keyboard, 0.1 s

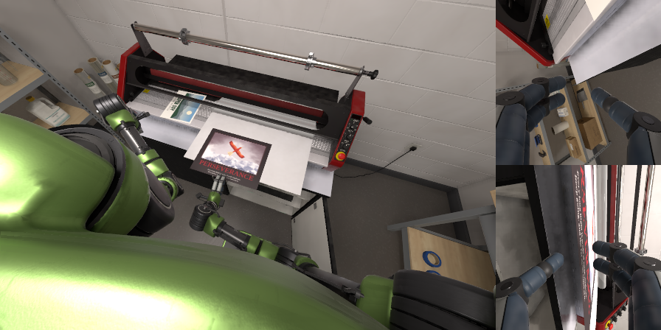R -122 750 318, 24 20 95, 5 -98 19, 34, tips 0 -26 145, 12 25 147, -12 25 147. L -548 610 572, -41 61 67, 32 79 -52, 30, tips 0 24 145, 12 -23 147, -12 -23 147. Camera 1752, 0 88 47, 100 0 0

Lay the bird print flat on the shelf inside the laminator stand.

R> d2 r1 w6 L> x1
